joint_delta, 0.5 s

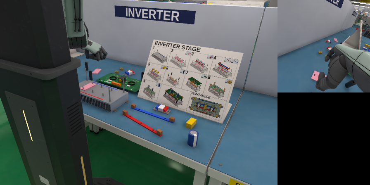R joints -52 22 70 -42 -97 129, 542 327 83, 35 11 -93, 29 -96 0, 30, tips 22 22 129, 22 90 131, 8 52 90, -13 49 80. Torso joints 763. Base. Camera -460 -516 517, 78 42 -46, 47 -88 0

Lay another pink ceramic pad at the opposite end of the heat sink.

R493511419504549550501t500500500m500500499r500500500 B500500500
